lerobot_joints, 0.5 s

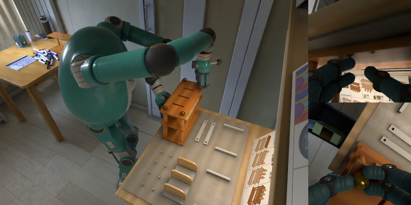R joints 112 51 -93 92 -69 79 -40, 478 -105 188, 0 1 -100, 18 -98 -1, 9, tips 0 -14 128, 12 12 130, -12 12 130. L joints 74 20 -84 114 -164 62 160, 360 -185 43, 47 -64 -61, 80 59 0, 12, tips 0 15 145, 12 -14 147, -12 -14 147. Torso joints 484. Base. Camera 323 -867 753, -6 75 -66, 100 4 -5
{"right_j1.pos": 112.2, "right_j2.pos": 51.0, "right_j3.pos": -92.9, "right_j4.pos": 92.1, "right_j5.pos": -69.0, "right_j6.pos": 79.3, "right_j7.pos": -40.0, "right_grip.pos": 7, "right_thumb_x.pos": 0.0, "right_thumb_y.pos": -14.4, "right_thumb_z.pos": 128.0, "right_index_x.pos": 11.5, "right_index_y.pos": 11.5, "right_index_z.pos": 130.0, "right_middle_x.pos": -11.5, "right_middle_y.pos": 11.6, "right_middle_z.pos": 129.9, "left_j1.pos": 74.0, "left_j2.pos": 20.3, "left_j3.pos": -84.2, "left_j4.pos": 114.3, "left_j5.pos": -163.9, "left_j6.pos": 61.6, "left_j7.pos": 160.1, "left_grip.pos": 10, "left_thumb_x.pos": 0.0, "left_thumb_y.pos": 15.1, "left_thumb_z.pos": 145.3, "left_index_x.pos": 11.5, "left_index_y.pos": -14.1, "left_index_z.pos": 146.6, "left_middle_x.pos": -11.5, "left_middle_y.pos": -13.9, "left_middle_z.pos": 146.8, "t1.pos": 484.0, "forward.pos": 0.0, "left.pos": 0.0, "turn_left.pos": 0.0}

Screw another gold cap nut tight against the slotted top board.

{"right_j1.pos": 118.6, "right_j2.pos": 50.6, "right_j3.pos": -101.2, "right_j4.pos": 92.0, "right_j5.pos": -64.1, "right_j6.pos": 74.6, "right_j7.pos": 25.4, "right_grip.pos": 5, "right_thumb_x.pos": 0.0, "right_thumb_y.pos": -13.6, "right_thumb_z.pos": 128.4, "right_index_x.pos": 11.5, "right_index_y.pos": 9.5, "right_index_z.pos": 129.0, "right_middle_x.pos": -11.5, "right_middle_y.pos": 9.9, "right_middle_z.pos": 129.4, "left_j1.pos": 74.3, "left_j2.pos": 20.2, "left_j3.pos": -84.3, "left_j4.pos": 114.3, "left_j5.pos": -163.9, "left_j6.pos": 62.0, "left_j7.pos": 160.0, "left_grip.pos": 11, "left_thumb_x.pos": 0.0, "left_thumb_y.pos": 15.0, "left_thumb_z.pos": 145.1, "left_index_x.pos": 11.5, "left_index_y.pos": -17.6, "left_index_z.pos": 147.9, "left_middle_x.pos": -11.5, "left_middle_y.pos": -14.2, "left_middle_z.pos": 146.9, "t1.pos": 481.9, "forward.pos": 0.1, "left.pos": 0.1, "turn_left.pos": 0.0}
